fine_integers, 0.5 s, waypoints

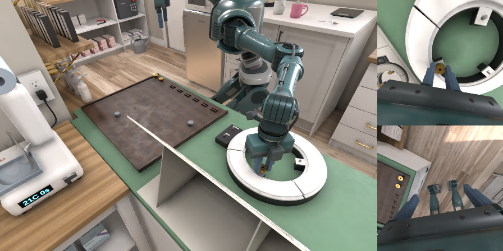R 415 -29 233, 0 0 -100, 0 -100 0, 110. L -15 789 51, 0 1 -100, -96 -27 0, 24. Base. Camera 130 1200 559, 11 -75 -65, -99 -11 -5
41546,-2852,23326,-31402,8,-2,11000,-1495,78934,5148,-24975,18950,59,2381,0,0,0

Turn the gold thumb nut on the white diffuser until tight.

41551,-2833,23325,-31405,8,-1,11000,-1488,78938,5059,-24906,19040,59,3581,-4,2,0
